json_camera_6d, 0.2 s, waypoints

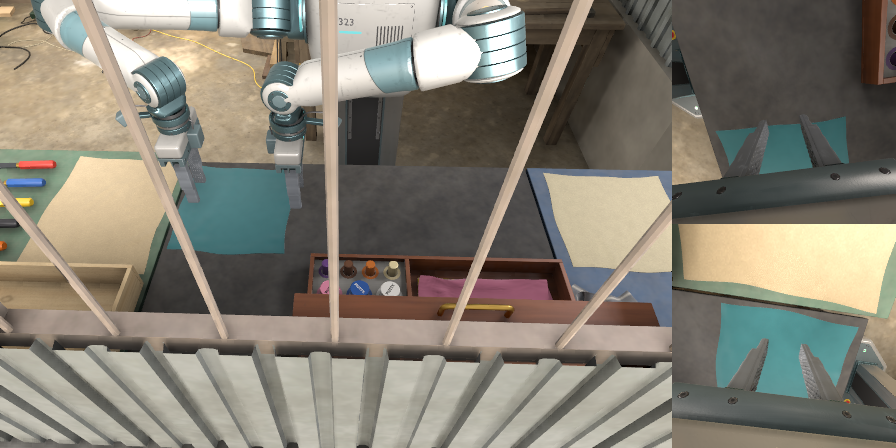R -304 -80 1005, 2 65 76, 4 -76 65, 49. L -85 -68 994, 1 64 77, -3 77 -64, 50. Base. Camera 784, -1 -64 -77
{"right": {"position": [-0.304, -0.080, 1.005], "rotation": [-0.999, -0.016, 0.036, 0.036, -0.761, 0.647], "gripper": 0.049}, "left": {"position": [-0.085, -0.068, 0.994], "rotation": [0.999, 0.014, -0.030, -0.030, 0.767, -0.641], "gripper": 0.050}, "base": [0.000, 0.000, 0.000]}

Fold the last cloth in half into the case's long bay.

{"right": {"position": [-0.341, -0.070, 1.035], "rotation": [-0.999, -0.027, 0.037, 0.044, -0.768, 0.639], "gripper": 0.049}, "left": {"position": [-0.120, -0.057, 1.023], "rotation": [0.999, 0.020, -0.025, -0.031, 0.769, -0.639], "gripper": 0.050}, "base": [0.001, 0.000, -0.001]}
